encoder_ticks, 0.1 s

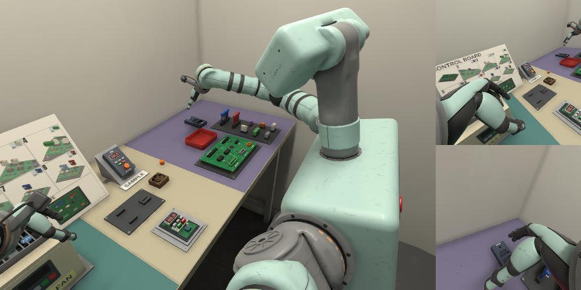R joints 83 63 -47 79 73 -99 133, 731 -358 147, 42 21 -88, 44 -90 -1, 81, tips 13 -10 103, 18 89 104, 3 89 105. L joints 63 120 -46 112 159 -53 17, 481 332 218, -9 -52 -85, -99 17 0, 32, tips 13 -9 104, 13 -70 105, 5 -37 62. Torso joints 138. Base. Camera 94 417 564, 46 -71 -54, -85 -53 -2
2988,2765,1518,2943,2883,925,3567,81,13,-10,103,18,89,104,3,89,105,2768,3414,1528,3320,3857,1449,2246,32,13,-9,104,13,-70,105,5,-37,62,138,0,0,2048

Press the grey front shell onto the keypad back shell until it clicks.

2978,2754,1508,2928,2861,908,3623,78,13,-6,104,18,85,105,3,84,105,2768,3414,1528,3320,3857,1449,2247,32,13,-9,104,13,-70,105,5,-37,62,138,0,0,2048
